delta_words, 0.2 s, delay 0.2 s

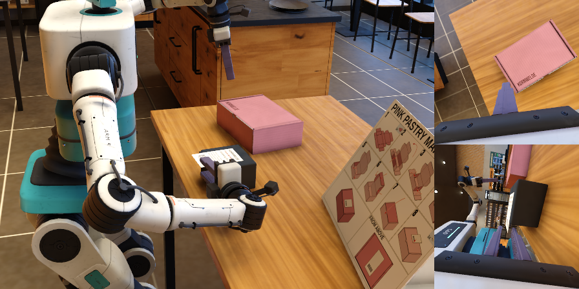R -18 631 1206, -36 9 93, 3 100 -8, 26. L 50 554 1697, 21 98 4, 1 4 -100, 0. Base. Camera 1511, 1 43 90, 100 -1 0

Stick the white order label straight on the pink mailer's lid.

R left 8 down 4 away 24 tipaway 0 L right 0 B500500500
